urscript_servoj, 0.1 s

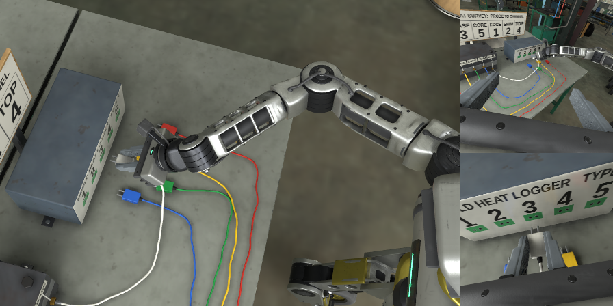R joints 76 30 -86 79 -144 56 63, 670 -156 61, 75 0 -66, 0 -100 1, 24. L joints 8 59 65 131 -56 93 1, 266 298 373, 63 -70 -33, -74 -67 1, 110. Torso joints 392. Camera 460 249 1108, -1 -42 -91, -97 -23 11
servoj([1.3198, 0.5290, -1.4954, 1.3702, -2.5156, 0.9815, 1.1058]) # right
rq_move(200) # right
servoj([0.1444, 1.0340, 1.1418, 2.2880, -0.9705, 1.6202, 0.0194]) # left
rq_move(0) # left
set_torso([0.392])

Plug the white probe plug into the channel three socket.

servoj([1.3239, 0.4993, -1.4907, 1.2998, -2.4970, 0.9514, 1.0705]) # right
rq_move(255) # right
